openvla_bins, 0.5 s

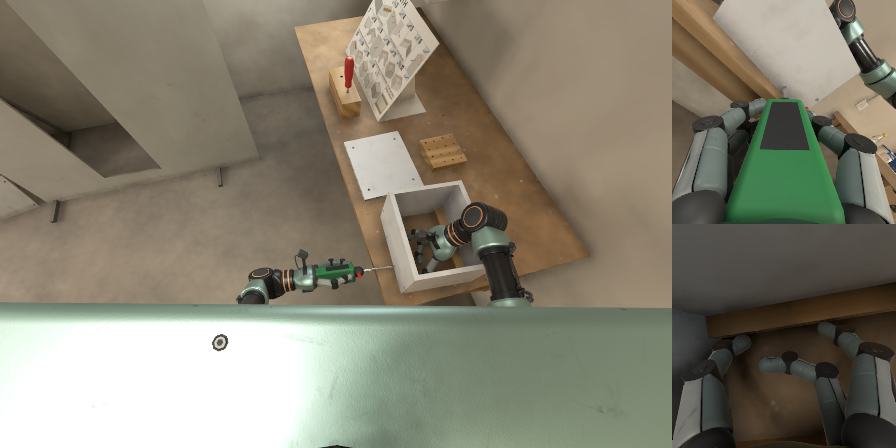R 215 96 792, -47 44 76, -6 -88 47, 43, tips 0 -46 145, 12 45 147, -12 -17 119. L 33 134 777, 99 -13 6, 10 32 -94, 35, tips 0 27 145, 12 -26 146, -12 -25 146. Base. Camera 774, 0 -42 -91

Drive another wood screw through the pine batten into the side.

128 128 128 128 128 128 87 128 128 128 128 128 128 128 128 128 130 128 128 128 128 128 40 128 128 128 128 128 128 128 128 128 128 128 128
